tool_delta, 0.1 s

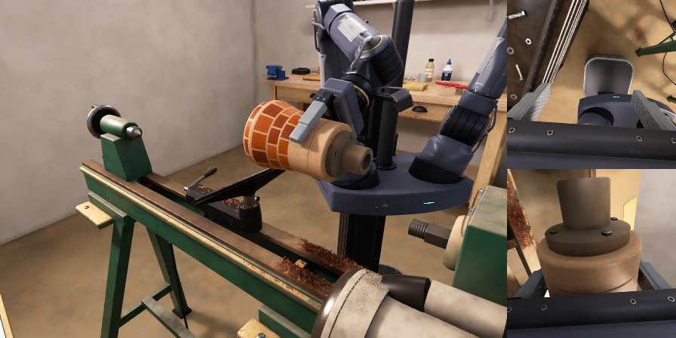R 82 207 498, -63 58 -52, -38 -81 -45, 98. L 663 180 685, 0 100 0, -100 0 -6, 110. Camera 1384, -2 42 91, 100 4 0

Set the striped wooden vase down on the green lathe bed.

R486506495518497497492 L500500500500500500500
